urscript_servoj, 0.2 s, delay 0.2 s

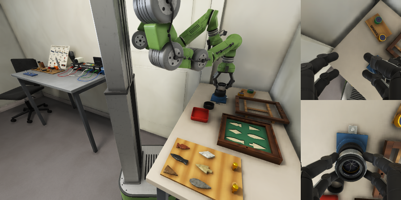R joints -36 14 50 39 132 131 -171, 496 103 100, -1 0 -100, 94 -35 -1, 41, tips 19 -28 146, 18 28 146, -18 28 146, -18 -28 146. L joints 7 -36 96 67 128 133 -133, 500 265 249, 36 9 -93, 25 -97 0, 45, tips 18 31 147, 18 -31 146, -18 -31 146, -18 31 146. Torso joints 751. Base. Camera 78 -710 459, -5 87 -49, 100 3 -4
servoj([-0.6257, 0.2474, 0.8797, 0.6848, 2.3086, 2.2913, -2.9885]) # right
rq_move(173) # right
set_thumb([0.019, -0.028, 0.146]) # right
set_index([0.018, 0.028, 0.146]) # right
set_middle([-0.018, 0.028, 0.146]) # right
set_ring([-0.018, -0.028, 0.146]) # right
servoj([0.1302, -0.6339, 1.6814, 1.1674, 2.2424, 2.3168, -2.3201]) # left
rq_move(163) # left
set_thumb([0.018, 0.031, 0.147]) # left
set_index([0.018, -0.031, 0.146]) # left
set_middle([-0.018, -0.031, 0.146]) # left
set_ring([-0.018, 0.031, 0.146]) # left
set_torso([0.751])
set_base([0.000, 0.000, 0.0000])

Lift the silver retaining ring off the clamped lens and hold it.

servoj([-0.6021, 0.2027, 1.0216, 0.6187, 2.2753, 2.3390, -3.0333]) # right
rq_move(207) # right
set_thumb([0.019, -0.002, 0.136]) # right
set_index([0.018, -0.009, 0.130]) # right
set_middle([-0.018, -0.009, 0.130]) # right
set_ring([-0.018, 0.009, 0.130]) # right
servoj([0.1303, -0.6183, 1.6348, 1.2015, 2.2392, 2.3218, -2.3235]) # left
set_index([0.018, -0.031, 0.147]) # left
set_middle([-0.018, -0.031, 0.147]) # left
set_ring([-0.018, 0.031, 0.147]) # left
set_torso([0.757])
